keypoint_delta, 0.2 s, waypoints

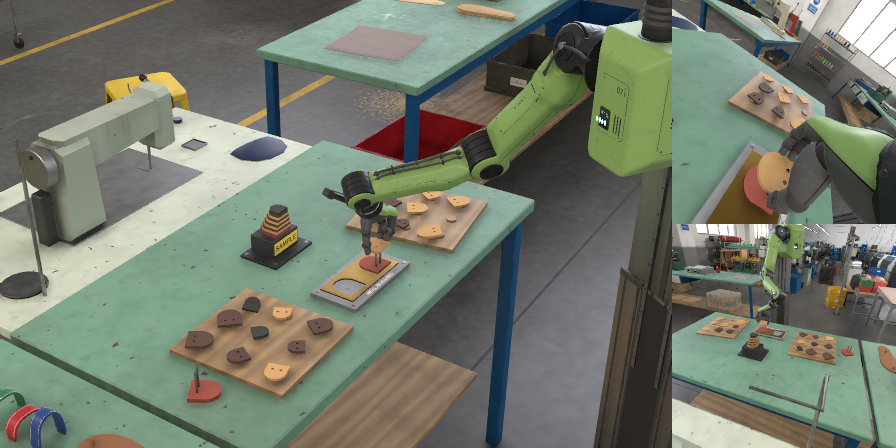R 84 1205 2026, -2 100 3, 57 -1 82, 51, tips 14 12 124, 24 78 126, 6 78 125, -10 43 56. Base. Camera 1283, 0 49 87, 100 1 0

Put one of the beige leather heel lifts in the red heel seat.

R500512501508499510492500486t502533492i499484497m499483495r500499501 B500500500
